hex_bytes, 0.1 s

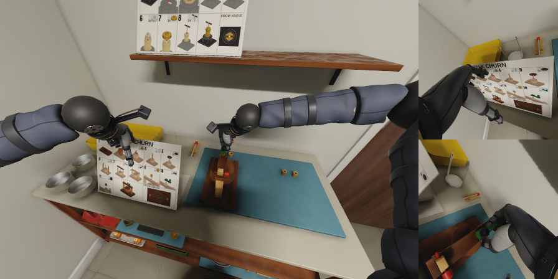R 63 389 435, 0 100 0, -31 0 95, 16, tips 15 25 124, 15 68 125, 6 43 75, -10 40 67, -22 39 60. L -270 331 349, 0 100 0, 41 0 -91, 96, tips 15 13 123, 24 -106 124, 6 -106 125, -10 -40 66, -21 -39 59. Base. Camera 647, 0 63 78, 100 0 0

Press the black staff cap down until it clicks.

800800800800800800E5280181B8008017E5800800800800800800800800800800800800800800800800000800800800800800800800800800800800800800800800800800800
